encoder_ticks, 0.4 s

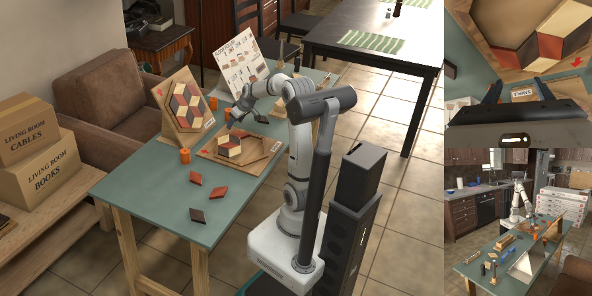R joints 22 9 114 16 35 -35, 552 -164 94, 42 0 -91, -1 100 -1, 68. Torso joints 302. Base. Camera -551 1069 1179, 56 -58 -60, -72 -69 0
2304,2145,3344,2234,2450,1651,68,302,0,0,2048

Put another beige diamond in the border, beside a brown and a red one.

2304,2145,3344,2234,2450,1650,68,302,-2,0,2047
